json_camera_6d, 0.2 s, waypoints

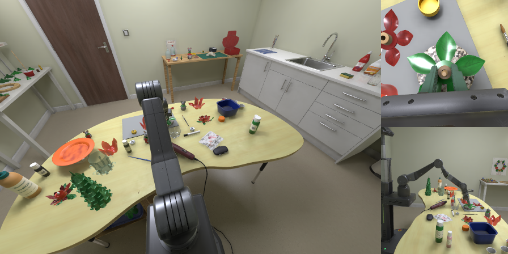R -204 -72 1118, -4 39 92, 100 -6 7, 25. Base. Camera 738, 0 -75 -66
{"arm": {"position": [-0.204, -0.072, 1.118], "rotation": [-0.078, -0.921, 0.382, 0.996, -0.057, 0.067], "gripper": 0.025}, "base": [0.000, 0.000, 0.000]}

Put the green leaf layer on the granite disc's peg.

{"arm": {"position": [-0.205, -0.072, 1.118], "rotation": [-0.077, -0.921, 0.382, 0.996, -0.055, 0.069], "gripper": 0.040}, "base": [0.000, 0.000, 0.000]}
